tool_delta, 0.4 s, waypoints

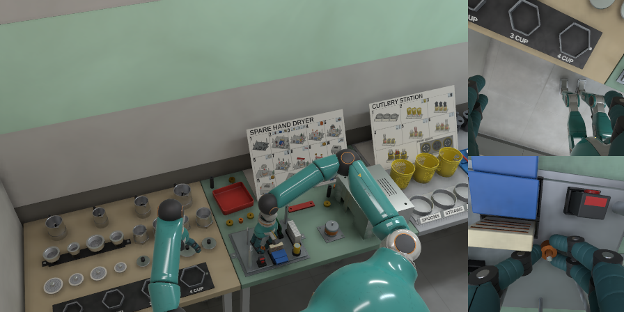R 95 1456 1092, -4 100 0, -88 -4 -47, 7, tips 0 -12 145, 12 12 146, -12 11 146. L -185 1260 893, 0 100 0, 78 0 62, 126, tips 0 75 145, 12 -74 147, -12 -74 147. Base. Camera 2346, -1 68 74, 100 1 0

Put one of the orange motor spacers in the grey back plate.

R500500500501500500501t500499500i500501500m500501500 L500500500 B501500500
